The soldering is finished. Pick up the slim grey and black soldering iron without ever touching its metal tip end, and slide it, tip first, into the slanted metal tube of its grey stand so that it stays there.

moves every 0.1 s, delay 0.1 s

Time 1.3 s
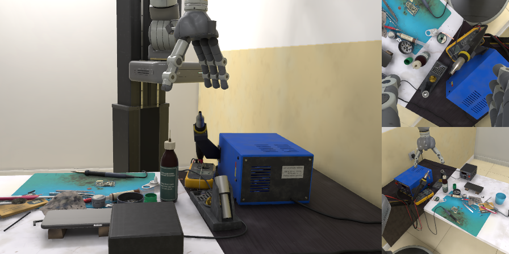C511 R503518486500600500571500570152t500408676i530590678m500590678r470590678e472396563

hold
Ri500503499r500503499
Ri500513494r500513494
Ri500520490r500520490
Ri500528483r500528483
Ri500522485r500522485
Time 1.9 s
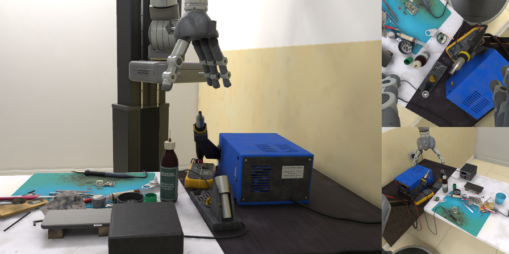C511 R503518486500600500571500570152t500408676i530605671m500590678r470605671e472396563

Ri500512491r500512491
Ri500506495r500506495
Ri500503497r500503497
Rt500501500m500499500
R499501500t500509500i500502498m500491500r500502498
R497503501t500512500m500488500
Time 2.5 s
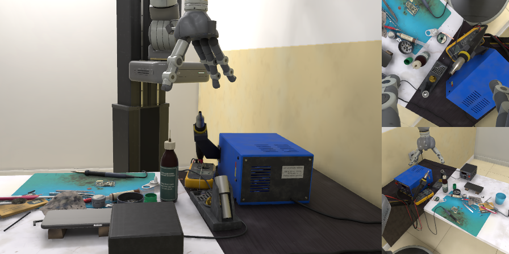C511 R503518486500600500571500570152t500408676i530621660m500589678r470621660e472396563

R493506502501499501500t500511500m500489500
R490509503502498502500t500509499m500490499
R486512505502497502500t500507499m500489499
R481515506503496503500t500507499m500489499
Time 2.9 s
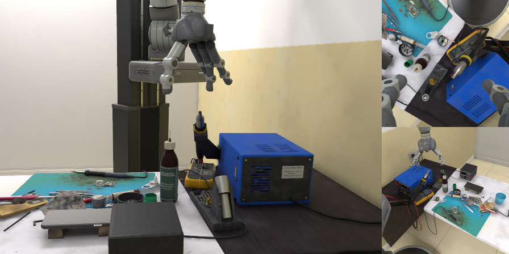C511 R500521486499600502570500572131t500421676i530622660m500576679r470622660e472397562

R476518507504495505500t500507500m500488500
R473520508504493506500t500507500m500487500
R470522510505492507500t500508500m500487500
R467523511506491508500t500509500m500488500
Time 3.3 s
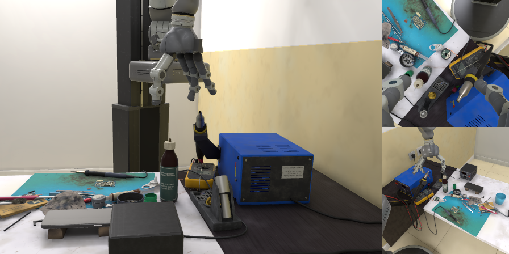C511 R490529490492599507564500577109t500428676i530622660m500561678r470622660e470399559

R466524511506490509500t500509500m500488497
R465525511506490510500t500509500m500488492
R466525511505490511500t500509500m500487487
R467525511505490511500t500510500m500487486
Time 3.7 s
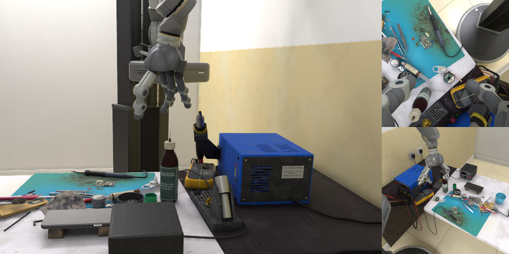C511 R474540495478597514552499586084t500438676i530622660m500545675r470622660e469403553

R468526511505490511500t500510500m500489490
R469528511504489511500t500510498m500490495
R469529511503489511500t500511491m500492498
R471530510503490511500t500512487
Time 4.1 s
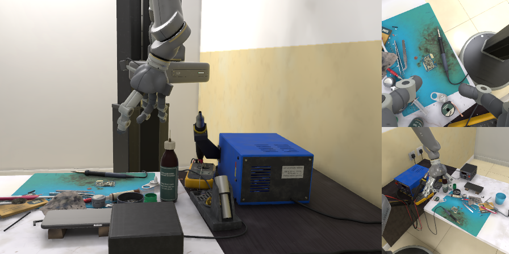C511 R458553501459590516535499594055t500450675i530622660m500529660r470622660e472411543

R474532509502491511500t500512484
R477532508502492509500t500512489
R481529507501493507500t500509494m500499500e509523481
R485527506500494506500t500507498e509522483
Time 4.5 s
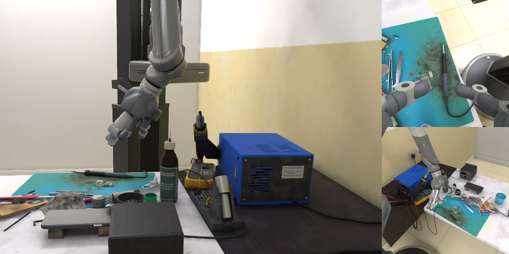C511 R446567505444582514523499597035t500466658i530622660m500525660r470622660e477421534

R489523504500496505500t500505500
R493519502500497503500t500504501
R495513502500498502500i500504496r500504496
R497508502t500502500
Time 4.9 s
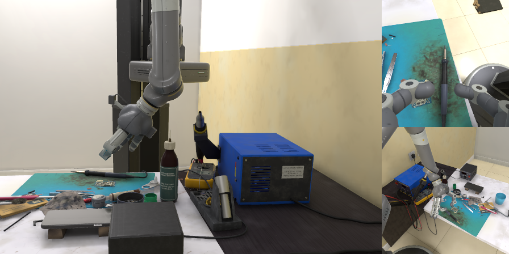C511 R442576507439579511517500599029t500471658i530622660m500524660r470622660e479427529

R499505501
R500502500500500501500
hold
hold
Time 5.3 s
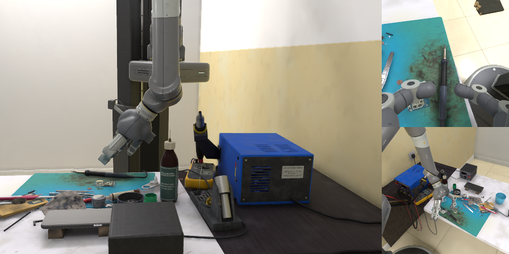C511 R441578507438578510516500599027t500473658i530622659m500524660r470622659e480430528

R500500500
R500503500
R500508500
R500515500500499500500
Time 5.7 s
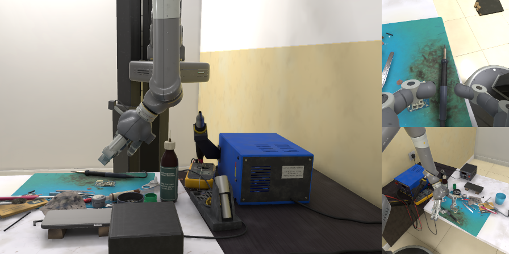C511 R441579507438577510516500599027t500473658i530622659m500524660r470622659e481430528

R501520500
R501520500500499500500
R501518500
R500514500
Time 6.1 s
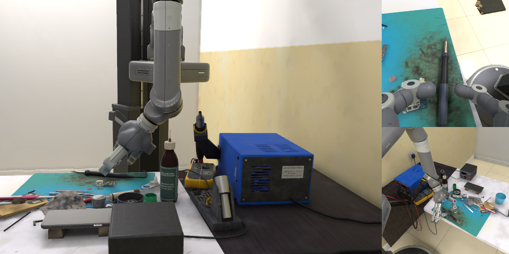C511 R441588507437577510515500599027t500473658i530622659m500524660r470622659e483439523

R500509500
R500506500
R500504500
hold
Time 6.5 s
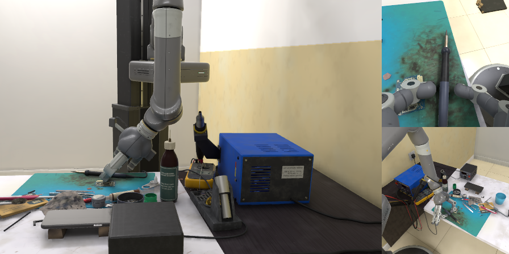C511 R441591507437577510515500599027t500473657i530622659m500524660r470622659e483441522

R500502501
Rt500503500i500503497m500496500r500503497
Rt500504501
Rm500495500
Ri500503497m500495500r500503497
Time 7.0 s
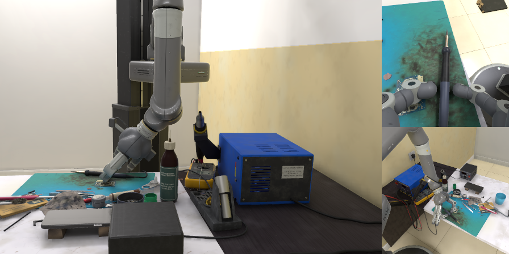C511 R441591507437577509515500599023t500475657i530621660m500521660r470621660e483441522

Rt500504500m500495500
Rm500495500
Rt500504500m500495500
Rt500504500m500495500
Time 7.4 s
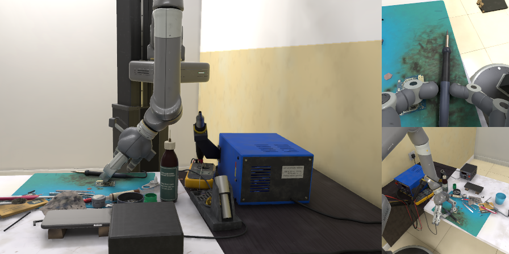C511 R441591507437578509515500599015t500477658i530621661m500516660r470621661e483441522

Rt500504500m500501500
Rt500504500
Rt500505500
hold
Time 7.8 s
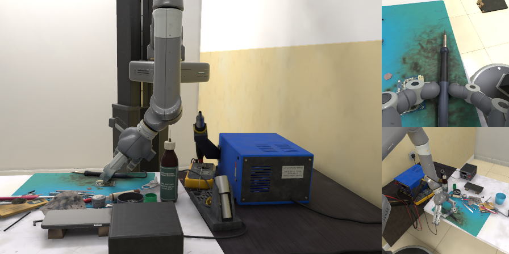C511 R441591507438578509515500599012t500479657i530621661m500515660r470621661e483441522

Rt500505500
hold
Rt500499500
Rt500500499i500502498m500496498r500502498
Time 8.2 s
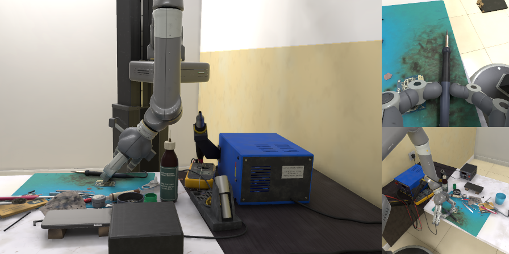C511 R441591507438578509515500599011t500482657i530621661m500516660r470621661e483441522

Rt500501499i500499501r500499501
Ri500497503r500497503
Ri500496503r500496503
Ri500496503r500496503
Ri500497502r500497502
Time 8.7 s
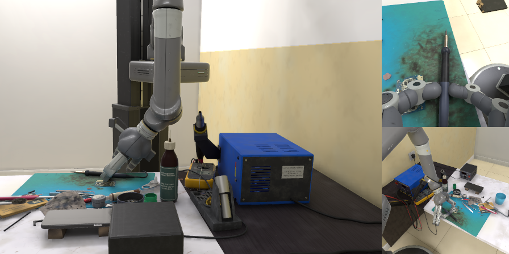C511 R441591507438577509515500599009t500482657i530616664m500514659r470616664e483441522

R500501501t500503500i500496503m500497499r500496503
R500498501t500503499i500493504m500495498r500493504
R500495501i500492505r500492505
R500490500t500503499i500492505r500492505
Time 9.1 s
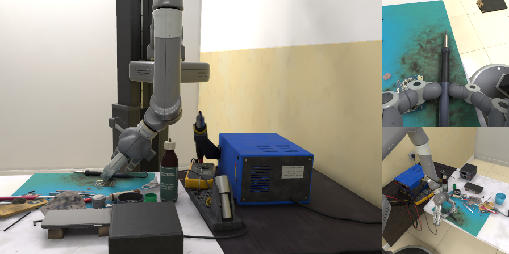C511 R441591507438578510515500599008t500482657i530612667m500514659r470612667e483441522

R500485500i500493504m500496499r500493504e494486506
R500481500t500504498m500494497
R500481500t500506498i500496502m500491496r500496502
R500485500t500507497i500495502m500489494r500495502
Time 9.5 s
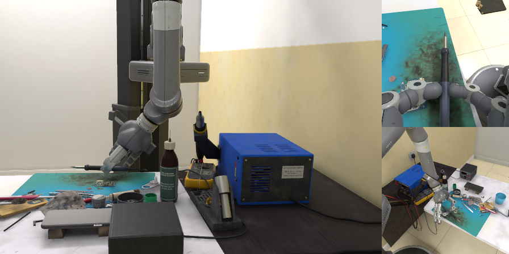C511 R441584507438578509515500599008t500483657i530602673m500514660r470602673e481434526

R500491501500500500500t500508496i500495502m500487493r500495502
R500496500t500509495i500495502m500485492r500495502
Rt500510494i500497502m500484490r500497502
Rm500483490
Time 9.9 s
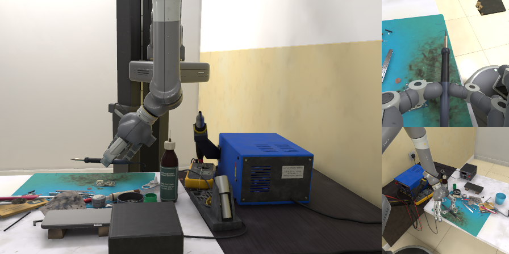C511 R441581507438578509515500599007t500483657i530597675m500514660r470597675e481432527

Rt500512494i500498501m500482490r500498501
hold
hold
hold
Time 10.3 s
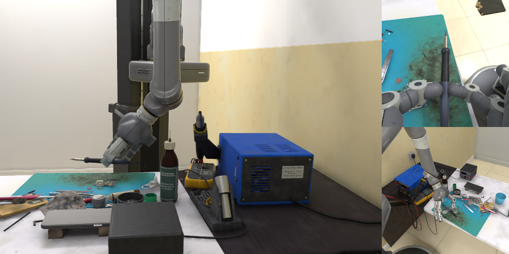C511 R441581507438578509515500599007t500484658i530594676m500514660r470594676e481432527

hold
hold
hold
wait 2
R501496500
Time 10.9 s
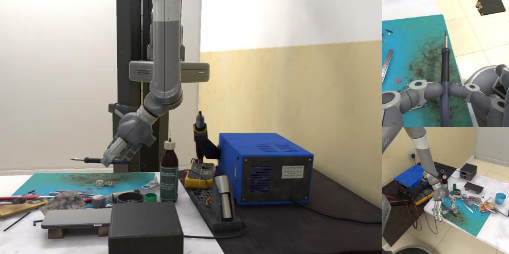C511 R441581507438578509515500599007t500484658i530594676m500514660r470594676e481432527

R502492499
R505485498500501499500
R507480497500503499500
R510475496500507498500
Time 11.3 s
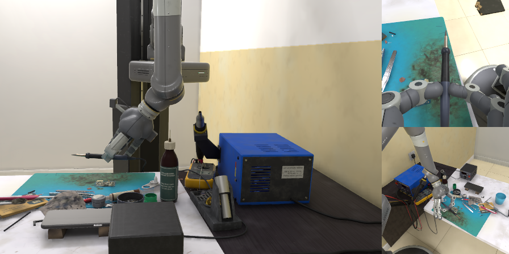C511 R443576506438578510516500599007t500484658i530594676m500514660r470594676e481429529

R511473496500512498500
R511472496500518497500
R513473496499523496500
R514473496499528495500
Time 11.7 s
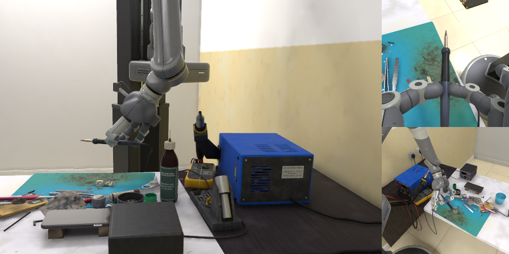C511 R448564505445581522537500593007t500484658i530594676m500514660r470594676e477421534

R514473496498532495500
R515471496497535494500
R517470497496537494500e478489511
R517470497494539494500
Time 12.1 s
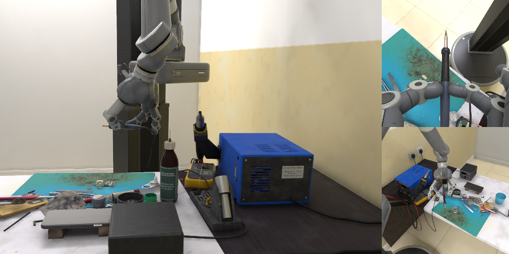C511 R456550503471586541581499559007t500484658i530594676m500514660r470594676e468415539

R518471498493539494500
R519471498491538495500
R520471499491538497500
R521472499490538498500
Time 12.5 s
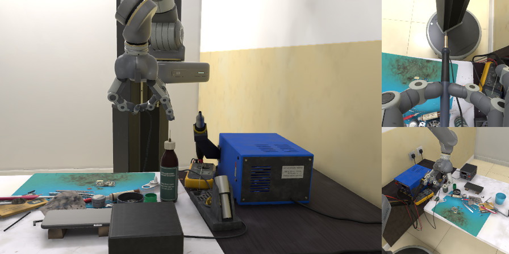C511 R465537502501593537600497505007t500484658i530594676m500514660r470594676e463406549

R522473498489538499500
R523474497489538501500
R524475497490538502500
R525476496490537504500
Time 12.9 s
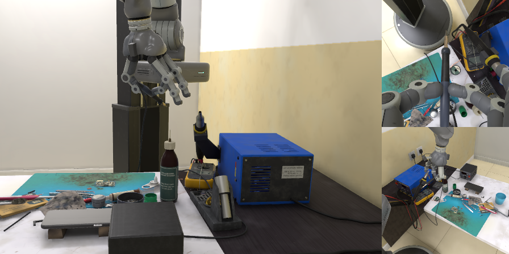C511 R475527500514597519590496456007t500484658i530594676m500514660r470594676e466398561

R525478495491535505500
R525481493493533506500
R524484492494531506500
R523486490494529506500
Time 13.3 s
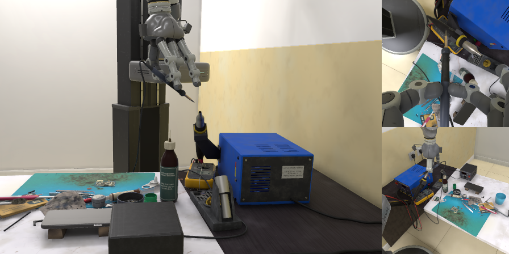C511 R485518497510599500556494417007t500484658i530594676m500514660r470594676e474390575

R523488488496528507500
R523490486497529507500
R522496483497530508500
R522499481498531508500
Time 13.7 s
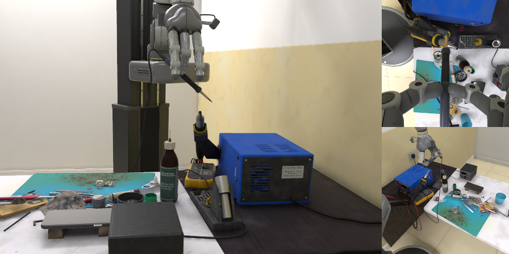C511 R495513491497600492515493401007t500484658i530594676m500514660r470594676e481389578

R522503477499532508500
R520508473501535508500
R518514472502536508500
R514518472502535507500
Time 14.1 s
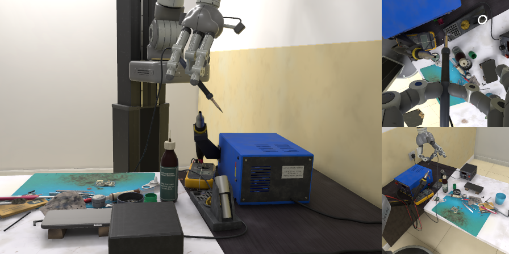C511 R504516480482598499465492407007t500484658i530594676m500514660r470594676e492396566

R511520474502532506500
R508521476502528505500e518536463
R507522477502523504500e512536466
R505524478502517503500
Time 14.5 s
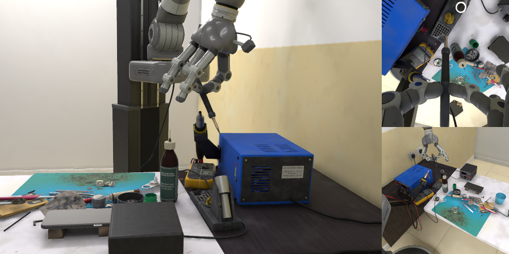C511 R508525469476596513427491433007t500484658i530594676m500514660r470594676e503412548

R504524480502511502500
R504524482501506501500
R504522484500503500500
R504520486500501500500
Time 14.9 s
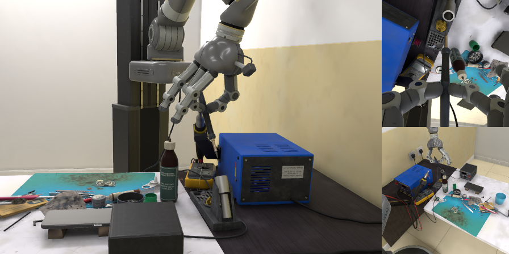C511 R510536460476595520417490445007t500484658i530594676m500514660r470594676e507430533

R504518488
R503517489t500509495i500499500m500485492r500499500
R502514491t500505497m500491496
R501510494
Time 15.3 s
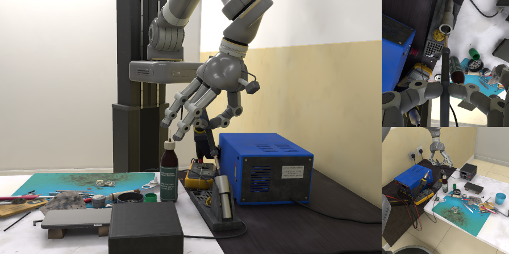C511 R511544455475595521417490445007t500484658i530593677m500514660r470593677e508439529

R501506497
Ri500501500m500491495r500501500
hold
hold
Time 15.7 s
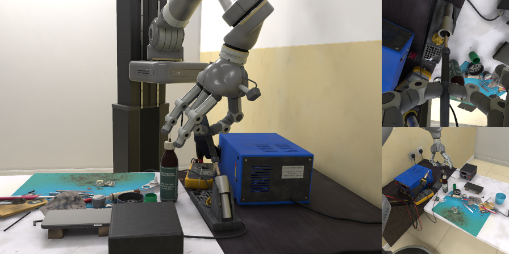C511 R511546454476595521417490445007t500484658i530594676m500514660r470594676e508440528

hold
R502501499500500501500
R503502499499501502500
R506505498499502503500
R508507497499503504500
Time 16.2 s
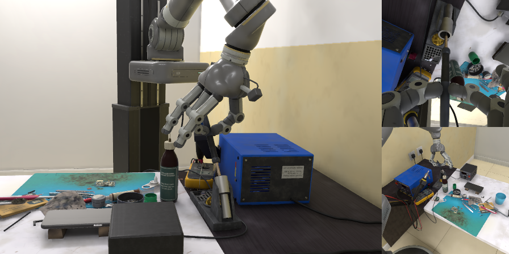C511 R512546453474595520417489446007t500484658i530594676m500514660r470594676e509441528

R509509497499503505500
R508508497499503505500
R505506497499502504500
R503505497t500506496m500489494
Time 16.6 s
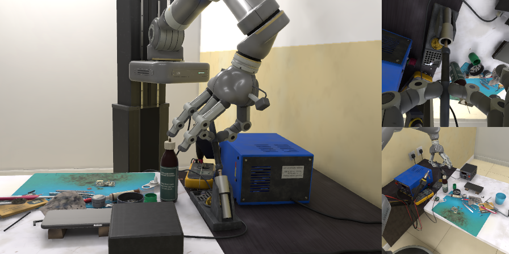C511 R515549452469593520415483450007t500484658i530594676m500514660r470594676e513448527

Rt500507495m500487493
Rt500509495m500486492
Rt500510494m500484491
Rt500511493m500482489
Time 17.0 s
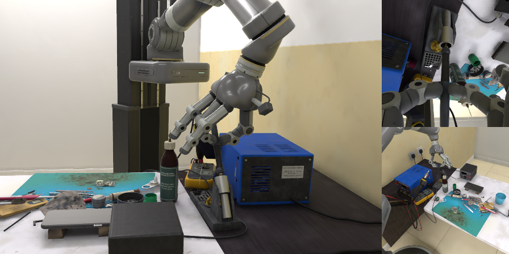C511 R516551451467592520415481450007t500483658i530594676m500514660r470594676e514451526

Rm500481489
Rt500512493
hold
R500502499
R500504498
R500505497
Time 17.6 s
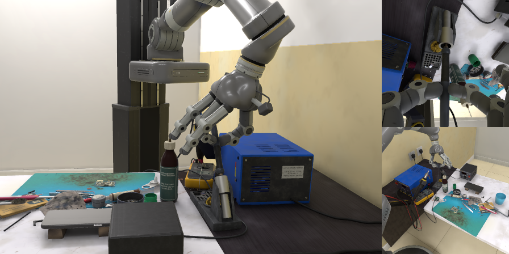C511 R516552451467592520415481450007t500484658i530594676m500514660r470594676e514451526

R501505496
R501505497
R501504498
R500502499
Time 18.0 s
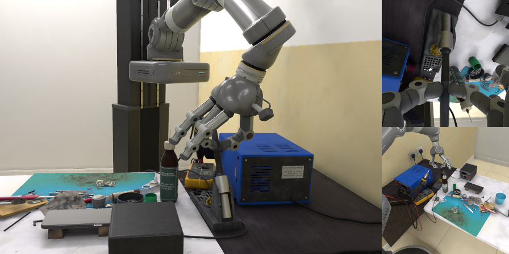C511 R516554450467592520415481450007t500484658i530594676m500514660r470594676e514454525

hold
R500500500
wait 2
R501502499
R501505497
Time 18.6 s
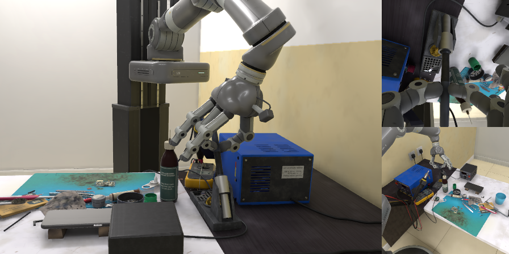C511 R516554449467592520415481450007t500484658i530594676m500514660r470594676e514455525

R501508496
R502508495
R502508495
R501509495
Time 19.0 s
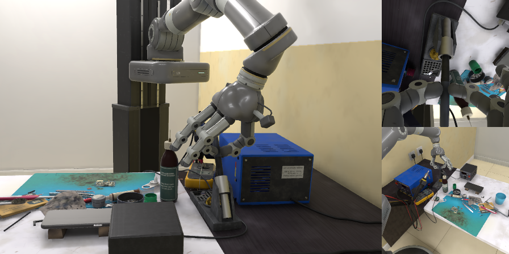C511 R517557448467592520415481450007t500484658i530594676m500514660r470594676e514460523

R501508495
R501506496
hold
hold
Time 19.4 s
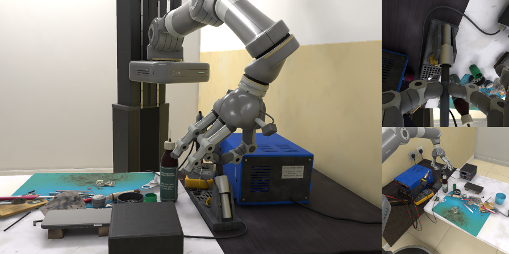C511 R518561446467592520415481450007t500484658i530594676m500514660r470594676e514466522

hold
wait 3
R500500500t500507496m500489494
Rt500501500m500499500
Rt500499500m500501500
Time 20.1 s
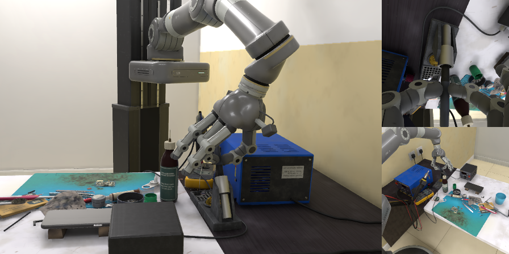C511 R518561446467592520415481450007t500484658i530594676m500514661r470594676e514466522

Rt500497500m500503500
Rt500496500m500504500
Rt500493500i500507497m500507500r500507497
Rt500490500i500517491m500510499r500517491
